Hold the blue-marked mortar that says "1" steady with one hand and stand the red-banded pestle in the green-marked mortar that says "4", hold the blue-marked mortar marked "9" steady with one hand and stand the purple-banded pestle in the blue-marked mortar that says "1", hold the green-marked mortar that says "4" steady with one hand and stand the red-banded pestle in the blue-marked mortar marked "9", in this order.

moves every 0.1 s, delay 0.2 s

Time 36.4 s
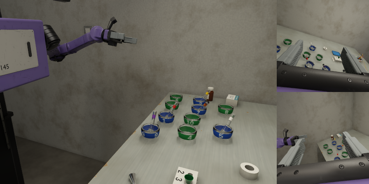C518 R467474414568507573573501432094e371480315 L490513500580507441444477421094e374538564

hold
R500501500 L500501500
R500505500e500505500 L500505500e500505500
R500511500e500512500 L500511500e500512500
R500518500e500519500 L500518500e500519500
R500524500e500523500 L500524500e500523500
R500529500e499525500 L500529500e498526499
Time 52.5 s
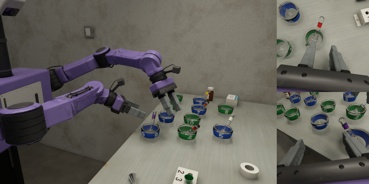C518 R503587452587546520524496403094e429555361 L535577427543583463426509434036e456537511

R509489476491486518500 L481497518493507520500
R510490476492486518500 L481496519492507520500
R512490476492487518500 L481496519492507520500
R512491476492487518500 L481495518493506520500
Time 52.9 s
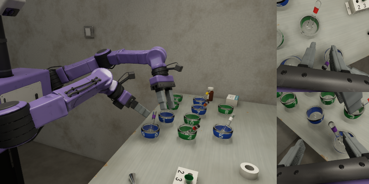C518 R505582442568568528543493410094e426552354 L529576434517587454421483441036e456539515

R512491477492487517500 L482496518494506519500
R511492479492487516500 L483495516494506518500
R509493482493489513500 L487496514494505514500
R507494487495492509500 L490497510496504511500
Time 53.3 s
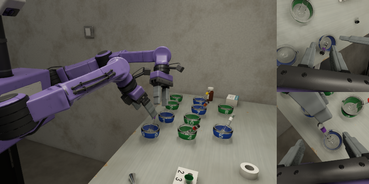C518 R508579435549582530556496418094e426548357 L523575440495585447423463448036e457541516

L494498506
L497499502499501503500
R500500498
hold
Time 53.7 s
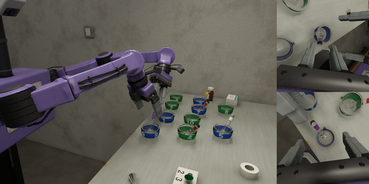C518 R511577429532590529567500426094e427545364 L519573445478579443428448455036e457543516

L500500500
R500501500 L500501499
R501509501 L499504498
R502519502 L498509496
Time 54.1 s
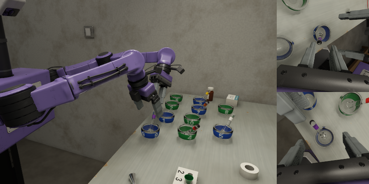C518 R511577428532590529567500426094e427545364 L518573445477579443428447455036e457543516

R503533502500500501500 L498515493501501500500
R504541503 L498520491
R504541503 L497523488
R503536502 L496524488
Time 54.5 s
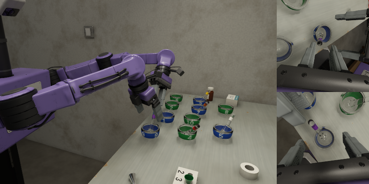C518 R512581429532590529567500426094e428548364 L518575445477579443428447455036e458544516

R501527502 L496521488
R501520501 L496518489
R500511501 L496515490
R500505500500500500476 L497512491
